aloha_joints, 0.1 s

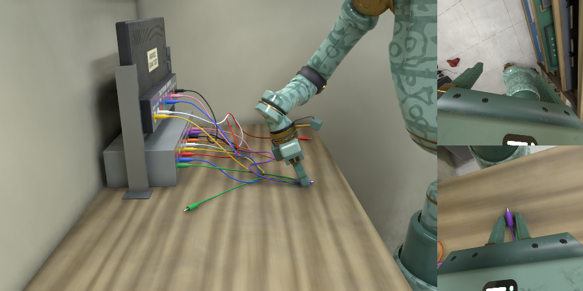R joints -11 39 0 111 100 -122 -69, 254 -327 795, -22 30 -93, 81 59 0, 23. L joints 29 -13 12 98 56 -164 59, 461 242 885, 0 0 -100, 0 -100 0, 110. Torso joints 372. Base. Camera 1176 181 1230, -72 -62 -31, -64 77 -5
[0.502, -0.223, 0.215, 1.717, 0.974, -2.867, 1.027, 1.00, -0.185, 0.680, -0.006, 1.934, 1.737, -2.132, -1.210, 0.21, 0.372, 0.000, 0.000, 0.000]

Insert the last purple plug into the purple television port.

[0.503, -0.222, 0.214, 1.715, 0.974, -2.865, 1.028, 1.00, -0.183, 0.675, -0.007, 1.925, 1.727, -2.129, -1.219, 0.21, 0.372, 0.000, 0.000, 0.000]
